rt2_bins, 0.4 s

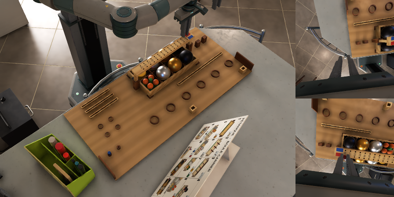R 508 238 1073, 0 0 -100, -1 -100 0, 12. L 484 493 1087, 0 0 -100, -1 -100 0, 21. Base. Camera 1197 -598 2181, -40 34 -85, 65 76 0

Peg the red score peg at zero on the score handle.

0 127 128 122 127 127 128 255 128 128 128 128 128 128 213 128 128 128
